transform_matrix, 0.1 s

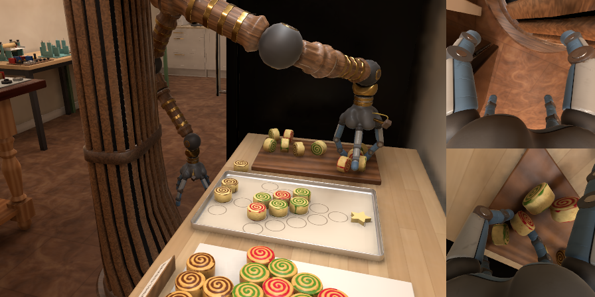R 750 -21 929, 0 0 -100, -99 15 0, 49, tips 0 -34 180, 146 0 158, 0 35 180, -146 0 157. L 65 298 524, -1 0 -100, -47 -88 0, 195, tips 0 110 179, 110 0 179, 0 -110 179, -110 0 179. Base. Camera 540 -1284 1442, -19 91 -38, 98 20 0
right matrix: -0.151 -0.989 0.005 0.750 -0.989 0.151 0.004 -0.021 -0.005 -0.004 -1.000 0.929; gripper: 0.049; thumb: 0.000 -0.034 0.180; index: 0.146 0.000 0.158; middle: 0.000 0.035 0.180; ring: -0.146 0.000 0.157
left matrix: 0.884 -0.467 -0.006 0.065 -0.468 -0.884 -0.002 0.298 -0.005 0.004 -1.000 0.524; gripper: 0.195; thumb: 0.000 0.110 0.179; index: 0.110 0.000 0.179; middle: 0.000 -0.110 0.179; ring: -0.110 0.000 0.179
base: 0.000 0.000 0.000

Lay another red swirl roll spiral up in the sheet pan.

right matrix: -0.150 -0.989 0.005 0.750 -0.989 0.151 0.004 -0.021 -0.005 -0.004 -1.000 0.929; gripper: 0.032; thumb: 0.000 -0.030 0.177; index: 0.142 0.000 0.162; middle: 0.000 0.029 0.177; ring: -0.139 0.000 0.163
left matrix: 0.884 -0.468 -0.006 0.066 -0.468 -0.884 0.000 0.298 -0.005 0.003 -1.000 0.524
